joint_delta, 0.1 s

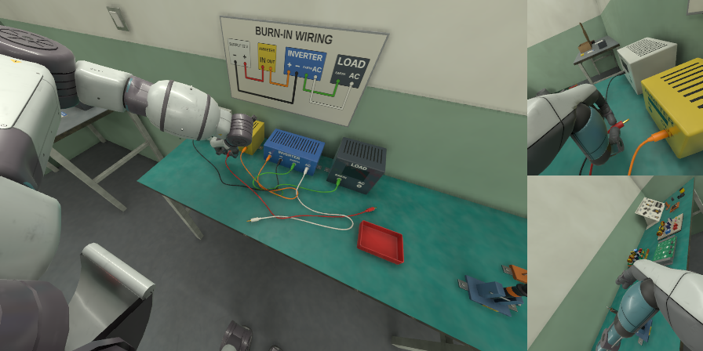R joints -7 10 70 144 71 -58 70, 361 -539 303, 87 45 -19, 43 -89 -13, 119, tips 21 -14 152, 30 130 154, 6 130 155. L joints 121 59 -125 113 -125 91 -21, 641 433 57, 19 2 -98, 7 -100 -1, 0, tips 27 -44 133, 27 -72 136, 9 -56 78. Torso joints 468. Base. Head 26 51. Camera 191 35 622, 57 28 -77, 44 -90 0

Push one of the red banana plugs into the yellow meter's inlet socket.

R500500500500499500500500t500500500 L494517496490488486488500t500490495i502509495m500500500 B500500500
